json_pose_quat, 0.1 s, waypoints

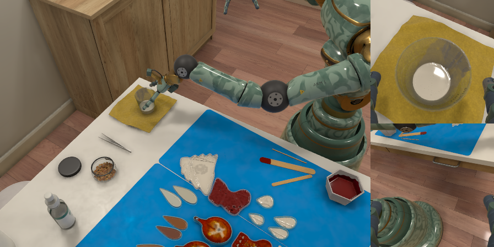R 351 -162 215, 2 79 -61, 96 -18 -20, 83, tips 0 -50 96, 0 49 97. L 662 27 64, 68 -16 -72, -23 -97 0, 83, tips 0 50 96, 0 -49 97. Camera 591 760 785, -3 -64 -76, -99 10 -4
{"right": {"position": [0.351, -0.162, 0.215], "rotation": [0.345, -0.719, -0.538, -0.274], "gripper": 0.083, "thumb": [0.000, -0.050, 0.096], "index": [0.000, 0.049, 0.097]}, "left": {"position": [0.662, 0.027, 0.064], "rotation": [0.042, 0.920, -0.110, 0.374], "gripper": 0.083, "thumb": [0.000, 0.050, 0.096], "index": [0.000, -0.049, 0.097]}}

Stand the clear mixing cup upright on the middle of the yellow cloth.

{"right": {"rotation": [0.344, -0.718, -0.538, -0.276]}, "left": {"position": [0.637, 0.033, 0.106], "rotation": [0.042, 0.919, -0.110, 0.375]}}
